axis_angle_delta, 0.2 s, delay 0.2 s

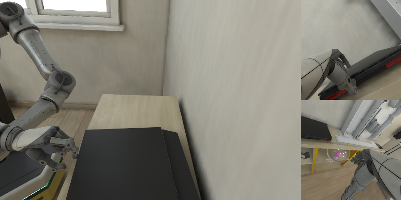R 651 -243 229, 0 0 -100, 100 0 0, 104, tips 9 -10 133, 25 112 135, 7 113 135, -11 113 131. L 773 122 63, 58 43 -69, -46 -53 -72, 24, tips 15 -23 122, 17 -79 123, 7 -47 80, -11 -44 71. Camera 1160 14 479, -59 62 -52, 71 71 4

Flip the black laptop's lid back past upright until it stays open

right position: 0.0 0.0 0.0; rotation: -0.38 -0.90 -0.21 0.1
left position: -0.1 0.2 0.1; rotation: -0.34 0.78 -0.52 0.1; gripper: 2.4; thumb: 0.0 0.1 0.0; index: 0.0 0.0 0.0; middle: 0.0 0.0 0.0; ring: 0.1 0.0 0.0
